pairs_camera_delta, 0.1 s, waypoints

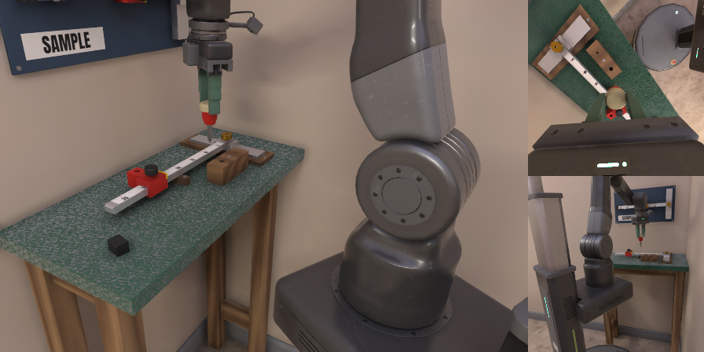R -105 -138 742, -5 89 45, 47 42 -78, 37. Base. Camera 1241, 5 -89 -45

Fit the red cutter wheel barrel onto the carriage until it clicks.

position x=-60 y=+8 z=-32 rotation rx=+1.2 ry=-17.1 rz=-8.8 grip=-10 | base forward=+0 left=+0 turn_left=+0.0
